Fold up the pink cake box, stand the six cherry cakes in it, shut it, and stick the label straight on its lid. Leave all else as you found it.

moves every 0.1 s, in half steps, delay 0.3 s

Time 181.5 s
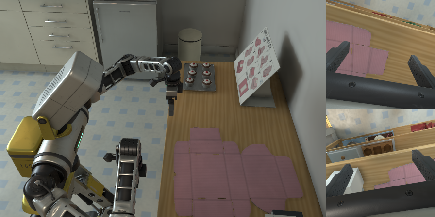C543 R475740400500600500506500600110e466713334 L509735502500600500505500600110e459709546

hold
B499500503
B496500512
B492500524
L497500503 B488500535
B484499545
R500500503 L498500501 B481499555
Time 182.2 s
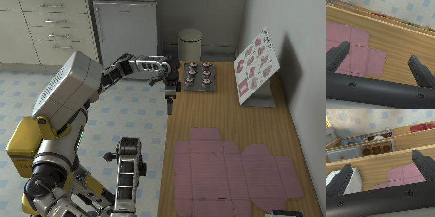C543 R475740402500600500503500600110e467713335 L507735505500600500503500600110e457709546

B479499563
B477499569
L498500501 B475498573
B474498575
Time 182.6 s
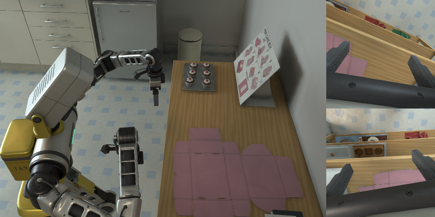C543 R471740414500600500488500599110e473713345 L487735521500600500488500599110e434709554

B474498576
B475498575
B476498572
B478499566
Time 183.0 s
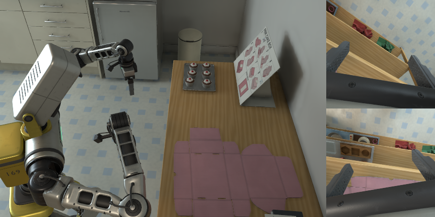C543 R462740431500600500466500594110e480713364 L454735539500600500466500594110e396709559

B480499559
B483499552
B486499542
R502500499 L503500500 B489500531
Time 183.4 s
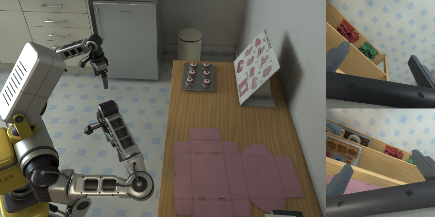C543 R450740446500600500445500584110e482713387 L416735548500600500445500584110e350709553

B493500520
L503500500 B498500510
R502500499 L504500499 B505500507
B514500514
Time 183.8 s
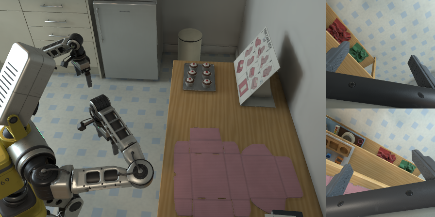C543 R443740451500600500437500578110e482713395 L400735550500600500437500578110e335709548

B524501527
L500502503 B535501539
R501502504 L497502503 B544502549
B551503558
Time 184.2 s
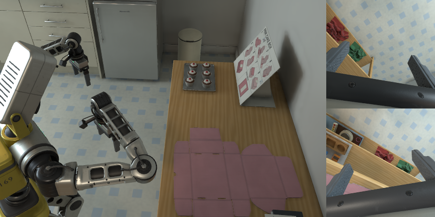C543 R445740455500600500434500575110e484713400 L398735553500600500434500575110e333709549

B557503565
R498500501 B562504570
B565504572
R498500501 B566505574
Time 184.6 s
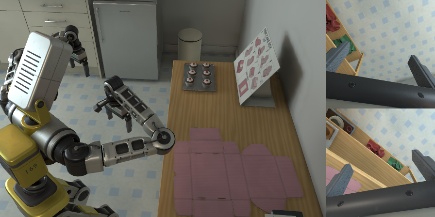C543 R454740483500600500423500564110e499713431 L391735571500600500423500564110e328709555

B565505574
B563504571
B559503566
B553503560
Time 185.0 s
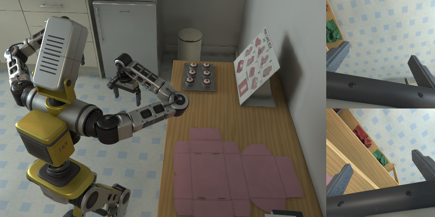C543 R458740522500600500411500545110e514713481 L377735595500600500411500545110e319709565

B546503552
B538502542
B528501531
L502498499 B518500520
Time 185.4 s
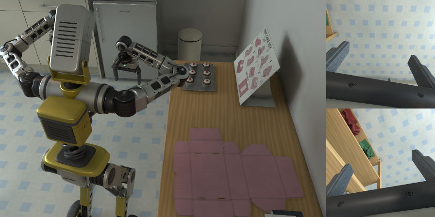C543 R454740557500600500404500527110e517713530 L361735612500600500404500527110e309709571

B507500509
R503500497 L502498499 B501500499
B499500490
B499500483
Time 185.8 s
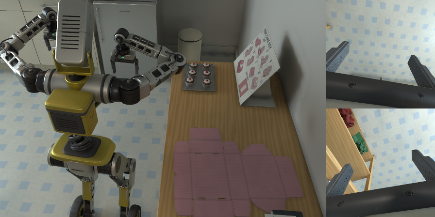C543 R450740572500600500402500518110e515713554 L353735619500600500402500518110e304709574

R500500500 B500500477
L503500500 B500500470
B500500463
B500500457
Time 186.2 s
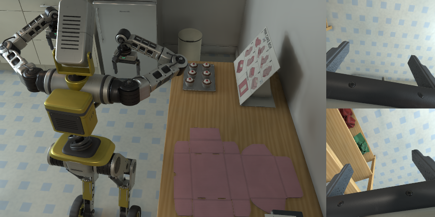C543 R453740569500600500402500522110e517713551 L357735620500600500402500522110e306709577

B500500452
B500500446
B500500441
R502500499 B499500436
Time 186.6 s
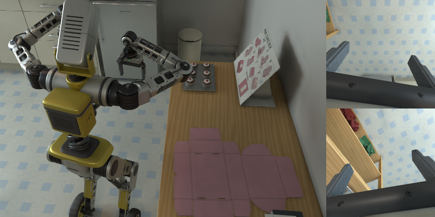C543 R463740562500600500406500535110e523713534 L375735626500600500406500535110e319709591

L501500502 B499500431
B499500428
B499500425
B499500422
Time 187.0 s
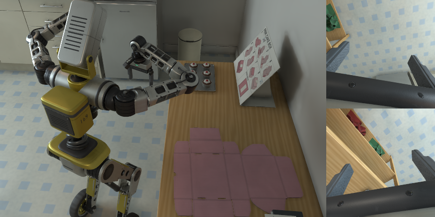C543 R473740552500600500414500551110e527713517 L397735629500600500414500550110e333709602

B499500420
B499500418
B499500417
B499500417
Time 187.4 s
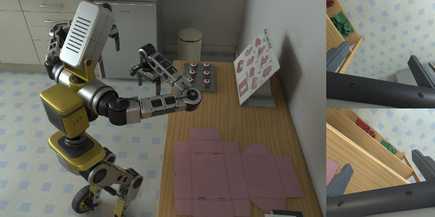C543 R485740532500600500430500571110e528713481 L433735627500600500430500571110e367709619

B499500418
B499500419
B499500420
B499500422
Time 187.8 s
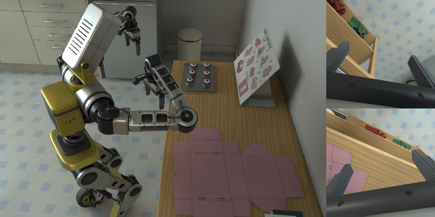C543 R490740513500600500448500585110e522713458 L461735618500600500448500585110e391709624

B499500425
B500500429
B500500432
B499500436
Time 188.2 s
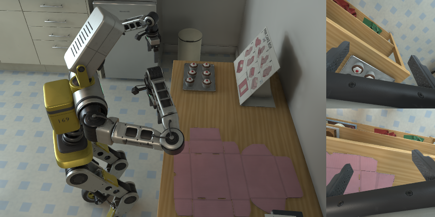C543 R491740492500600500470500595110e509713430 L488735601500600500470500595110e422709624

R500500500 B499500441
B499500447
B499500453
L498500501 B500500458
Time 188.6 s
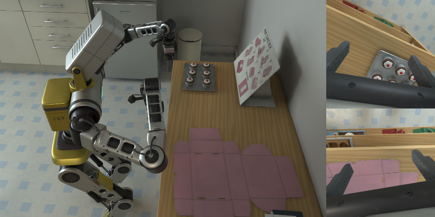C543 R489740475500600500490500600110e492713410 L508735582500600500490500600110e449709618

B500500464
R501500502 B500500471
B499500478
B500500484
